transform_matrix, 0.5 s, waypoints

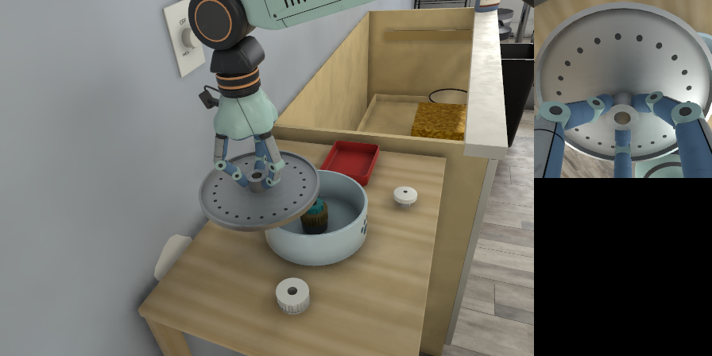R 518 103 1022, 0 0 -100, -67 -74 0, 25, tips 0 -19 145, 16 9 145, -21 12 145. Base. Camera 186 500 1373, 51 -65 -57, -83 -54 -13
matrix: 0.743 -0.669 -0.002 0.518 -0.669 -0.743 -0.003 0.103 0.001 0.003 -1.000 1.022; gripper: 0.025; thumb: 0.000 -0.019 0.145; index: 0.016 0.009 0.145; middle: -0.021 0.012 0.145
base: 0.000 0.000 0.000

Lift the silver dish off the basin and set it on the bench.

matrix: 0.710 -0.704 0.003 0.558 -0.704 -0.710 0.002 0.190 0.001 -0.004 -1.000 0.962; gripper: 0.011; thumb: 0.000 -0.001 0.136; index: -0.008 -0.004 0.131; middle: 0.002 -0.002 0.132
